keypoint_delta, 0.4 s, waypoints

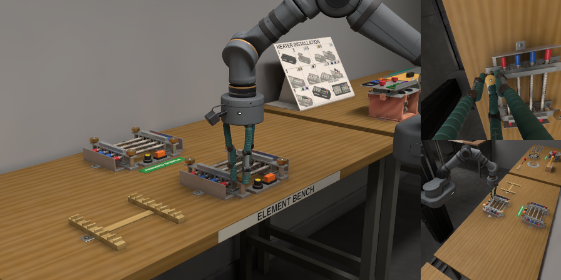R 71 432 1131, 0 100 1, -98 0 19, 25. Base. Camera 487, 0 29 96, 100 1 0

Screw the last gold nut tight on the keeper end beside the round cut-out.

R501499499473500473526500527 B500500500
